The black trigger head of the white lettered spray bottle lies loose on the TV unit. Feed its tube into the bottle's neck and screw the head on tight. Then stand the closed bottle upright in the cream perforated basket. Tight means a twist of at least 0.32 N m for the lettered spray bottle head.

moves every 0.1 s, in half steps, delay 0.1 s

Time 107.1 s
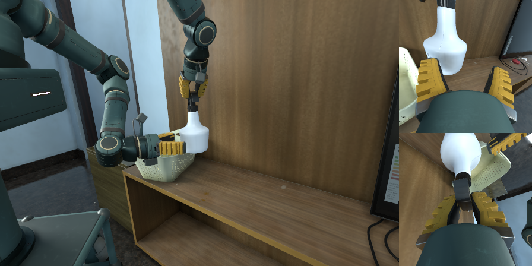C517 R491516425483587547405498468018e461426343 L480551403592506540540499408076e420496448

R425496568500504500500 L501494502
R424502567500504500500
R424502567502504499500
R425502564502504499500
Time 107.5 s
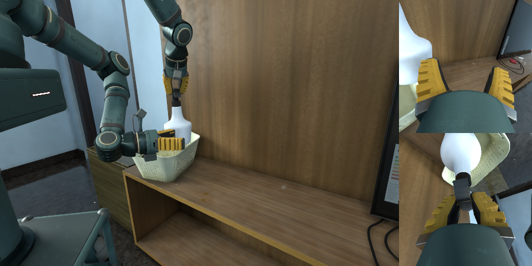C517 R475514440484587547404498471018e451426353 L480549404593505537537500407076e420493450

R426502561500504500500
R440502553500504500500
R455502538
R476500521500502500500
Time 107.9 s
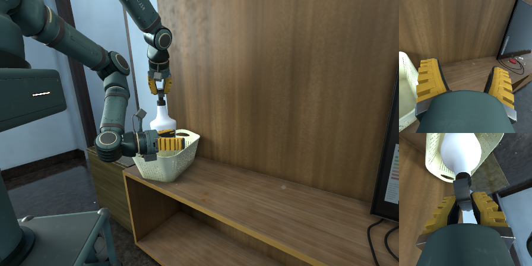C517 R461515451485587548404499473018e439429362 L480549404593505537537500407076e420493450

R490498508
hold
hold
hold
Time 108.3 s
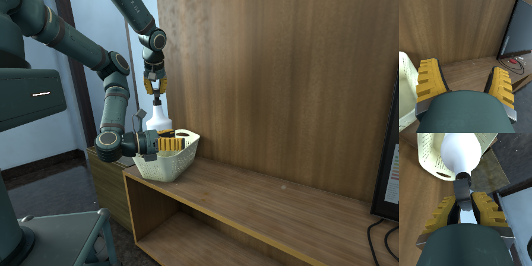C517 R456515456486587548403499474018e437430364 L480549404593505537537500407076e420493450

R500506500
R500514500
R501538502502500499500
R503562501
R503586501
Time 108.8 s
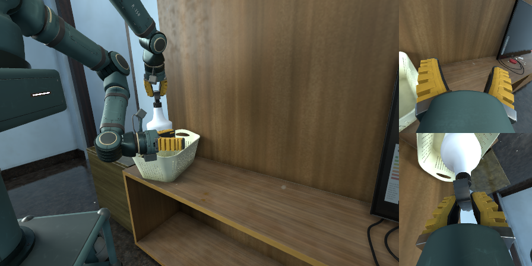C517 R456519456486587548403499474018e437433365 L480549404593505537537500407076e420493450

R503598503502500499500
R502600504
R502594504502500499500
R501574502
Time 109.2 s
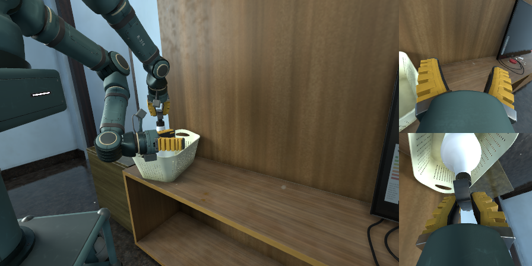C517 R457539456486586549403499474018e438451366 L480549404593505537537500407076e420493450

R502554499
R502536499
R500524500
R500512500
